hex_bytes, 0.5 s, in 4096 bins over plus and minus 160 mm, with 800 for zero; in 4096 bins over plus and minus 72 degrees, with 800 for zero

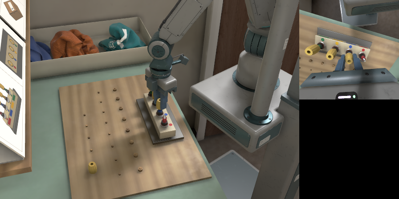R 36 759 916, 1 100 0, 58 -1 -82, 24. Base. Camera 867, 0 63 78, 100 0 0

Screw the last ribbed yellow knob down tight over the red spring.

8047FF7C18008067D0B02800800800
